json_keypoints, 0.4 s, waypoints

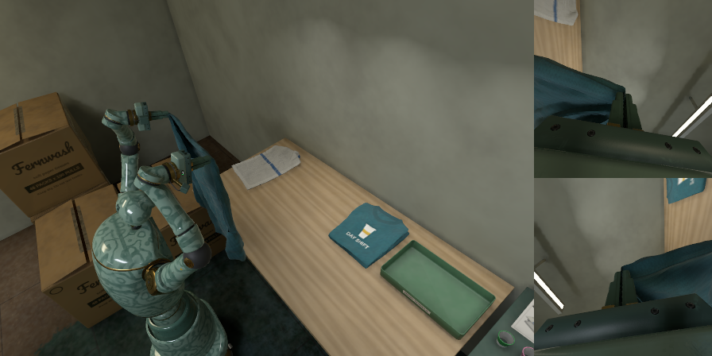R 421 -214 751, 95 14 -26, -27 0 -96, 2. L 424 214 749, 95 -14 -26, 27 0 96, 3. Base. Camera 197 -1112 1428, 33 67 -67, 82 -55 -14
{"right": {"points": [306.7, -231.3, 782.3, 424.1, -214.2, 761.3, 418.3, -214.3, 740.2]}, "left": {"points": [309.2, 230.2, 780.3, 426.8, 213.7, 759.6, 420.7, 213.8, 737.5]}, "base": [0.0, 0.0, 0.000]}

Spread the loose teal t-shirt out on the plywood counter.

{"right": {"points": [289.3, -230.2, 766.3, 404.2, -213.1, 734.7, 397.3, -213.1, 715.9]}, "left": {"points": [291.2, 230.6, 765.3, 406.1, 214.2, 733.3, 399.2, 214.2, 714.6]}, "base": [-0.1, 0.1, 0.000]}
